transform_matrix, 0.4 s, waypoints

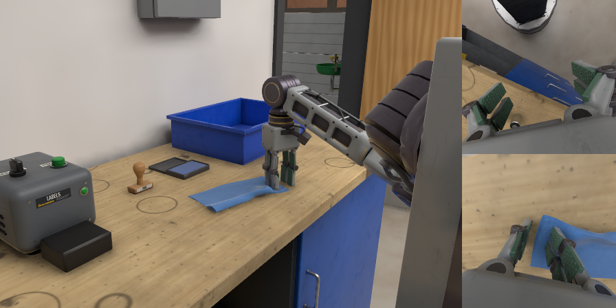R 54 -819 21, -2 0 -100, 94 35 -2, 37. L 507 -19 133, 0 0 -100, 0 100 0, 112. Camera 315 139 413, -13 -94 -31, -99 13 0
right matrix: -0.354 0.935 -0.024 0.054 0.935 0.354 -0.005 -0.819 0.004 -0.024 -1.000 0.021; gripper: 0.037
left matrix: -1.000 -0.001 -0.002 0.507 -0.001 1.000 0.002 -0.019 0.002 0.002 -1.000 0.133; gripper: 0.112

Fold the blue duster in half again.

right matrix: -0.038 0.999 -0.037 0.036 0.999 0.039 0.007 -0.810 0.009 -0.037 -0.999 0.016; gripper: 0.036
left matrix: -1.000 -0.001 -0.001 0.507 -0.001 1.000 0.001 -0.019 0.001 0.001 -1.000 0.133
